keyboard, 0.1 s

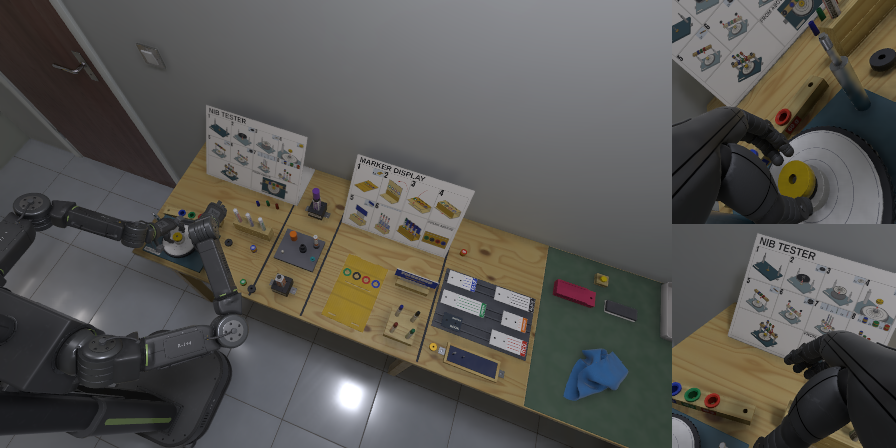R -433 1162 599, -44 88 17, 37 0 93, 81, tips 13 -10 103, 18 89 104, 3 90 105, -11 90 102, -24 88 86. L -594 1313 599, 0 100 0, -48 0 -88, 39, tips 12 -13 105, 20 -65 105, 5 -65 105, -8 -34 55, -18 -33 50. Base. Camera 1382, 0 90 44, 100 0 0

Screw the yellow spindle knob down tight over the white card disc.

L> f1 e3
